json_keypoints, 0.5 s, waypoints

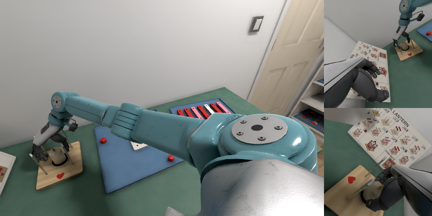R 662 -183 60, -2 0 -100, 52 85 -1, 56, tips 16 11 124, 24 82 125, 6 82 125. L 483 69 225, 0 0 -100, -99 16 0, 50, tips 15 -14 124, 21 -79 125, 4 -79 125. Base. Head -59 37. Camera 120 -74 559, 41 -68 -60, -86 -52 0
{"right": {"points": [664.4, -183.6, 179.8, 641.9, -215.3, 60.1, 681.6, -150.7, 59.6], "thumb": [15.6, 11.2, 124.2], "index": [23.9, 81.9, 125.5], "middle": [6.1, 82.1, 125.4]}, "left": {"points": [482.9, 68.3, 344.8, 448.0, 74.2, 224.9, 517.3, 63.2, 224.7], "thumb": [15.0, -14.2, 124.0], "index": [20.9, -79.5, 125.1], "middle": [3.7, -79.4, 125.5]}, "base": [0.0, 0.0, 0.000], "head": [-1.028, 0.649]}

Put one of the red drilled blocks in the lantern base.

{"right": {"points": [665.5, -184.3, 298.4, 643.0, -216.0, 178.7, 682.7, -151.4, 178.1], "thumb": [15.7, 10.5, 124.2], "index": [23.9, 81.8, 125.5], "middle": [6.0, 82.1, 125.3]}, "left": {"points": [482.9, 68.2, 344.8, 448.1, 74.2, 224.9, 517.2, 63.2, 224.8], "thumb": [15.2, -14.0, 124.0], "index": [20.9, -79.7, 125.1]}, "head": [-1.025, 0.649]}
